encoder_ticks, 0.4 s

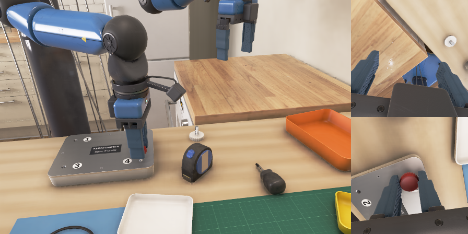R joints -15 30 58 0 -88 152, 593 -78 65, 0 0 -100, 68 -73 0, 29. L joints 3 29 86 0 -115 -3, 589 246 205, 0 0 -100, 0 -100 0, 94. Torso joints 817. Base. Camera 983 -314 371, -67 58 -47, 67 74 -4
1878,2392,2707,2047,1047,3775,29,2086,2372,3028,2048,744,2010,94,817,0,0,2048

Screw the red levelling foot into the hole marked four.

1877,2393,2704,2047,1049,3952,44,2087,2372,3028,2048,744,2009,94,817,0,0,2048
